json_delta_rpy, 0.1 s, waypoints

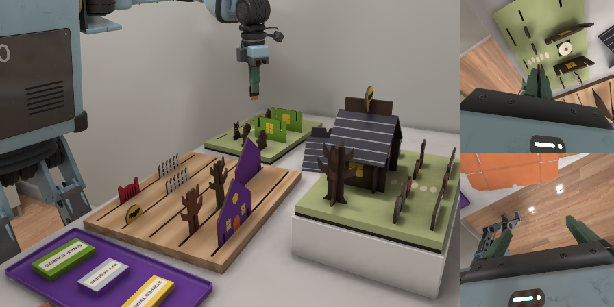R 310 -507 1057, 0 0 -100, 0 -100 0, 110. L 301 547 943, 0 -1 -100, 87 -50 0, 4. Base. Camera 1026 -334 1235, -63 67 -40, 74 67 -5

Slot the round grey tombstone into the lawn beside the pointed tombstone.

{"right": {"position": {"x": 0.1, "y": 0.0, "z": -0.2}}, "left": {"position": {"x": -6.9, "y": 76.1, "z": -16.3}, "rotation": {"roll": 0.3, "pitch": 0.3, "yaw": 24.4}, "grip": 0.00}, "base": {"forward": -0.4, "left": -0.8, "turn_left": 0.0}}
